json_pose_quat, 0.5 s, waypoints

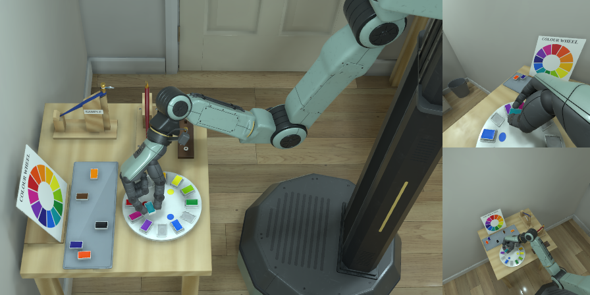R 521 359 60, -34 46 -82, 85 52 -7, 5, tips 20 39 149, 21 73 150, 8 53 83, -13 49 74. Camera 279 1141 1460, 6 -58 -81, -98 -18 6
{"arm": {"position": [0.521, 0.359, 0.060], "rotation": [0.276, -0.478, -0.825, -0.120], "gripper": 0.005, "thumb": [0.020, 0.039, 0.149], "index": [0.021, 0.073, 0.150], "middle": [0.008, 0.053, 0.083], "ring": [-0.013, 0.049, 0.074]}}

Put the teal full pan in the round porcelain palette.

{"arm": {"position": [0.466, 0.350, 0.059], "rotation": [0.298, -0.327, -0.896, -0.047], "gripper": 0.000, "thumb": [0.022, 0.043, 0.148], "index": [0.021, 0.070, 0.149], "middle": [0.008, 0.052, 0.084], "ring": [-0.013, 0.049, 0.073]}}
